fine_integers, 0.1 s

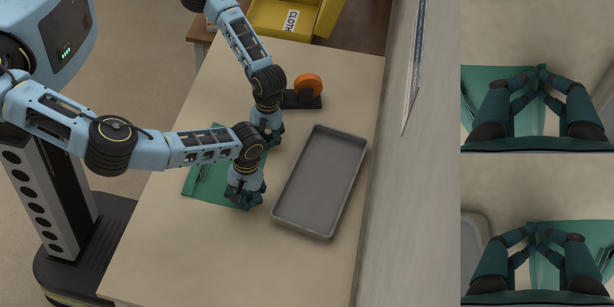R 561 -97 13, 0 0 -100, -100 1 0, 0, tips 18 -9 129, 19 5 127, -19 6 128, -19 -7 128. L 562 103 13, 0 0 -100, 100 -1 0, 0, tips 19 8 128, 19 -6 128, -19 -8 128, -19 7 128. Base. Camera 750 -859 1145, -18 61 -77, 96 28 0
56094,-9665,1319,-22144,22273,1,0,1842,-922,12855,1857,488,12720,-1857,614,12807,-1857,-736,12821,56229,10338,1304,-22282,-22134,-65,0,1870,830,12844,1857,-570,12753,-1857,-795,12841,-1857,669,12809,0,0,0

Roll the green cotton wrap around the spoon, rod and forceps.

56138,-9694,1747,-22151,22272,26,0,1834,1416,11420,1857,-2666,10231,-1857,-2716,10224,-1857,2661,10212,56237,10366,1748,-22274,-22143,-43,0,1866,-1561,11346,1857,2588,10323,-1857,2682,10171,-1857,-2650,10274,8,-13,3
